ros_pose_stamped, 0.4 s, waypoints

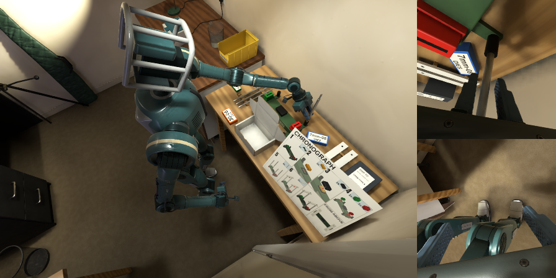R 203 -210 625, 12 43 -90, 12 -90 -41, 104. L 700 120 920, 49 -42 -77, 64 77 -1, 26. Base. Camera 260 -511 1896, -11 47 -87, 99 -1 -13
right_pose: {position: {x: 0.2026, y: -0.2101, z: 0.6252}, orientation: {x: -0.973, y: -0.048, z: -0.071, w: 0.216}}
right_gripper: {position: 0.1040}
left_pose: {position: {x: 0.6998, y: 0.1198, z: 0.9201}, orientation: {x: 0.320, y: 0.884, z: -0.121, w: 0.319}}
left_gripper: {position: 0.0262}
base: {forward: 0.0000, left: 0.0000, turn_left: 0.000}

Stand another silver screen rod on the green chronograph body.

left_pose: {position: {x: 0.6179, y: 0.1938, z: 1.0126}, orientation: {x: 0.407, y: 0.848, z: -0.048, w: 0.335}}
base: {forward: 0.0002, left: 0.0000, turn_left: 0.000}
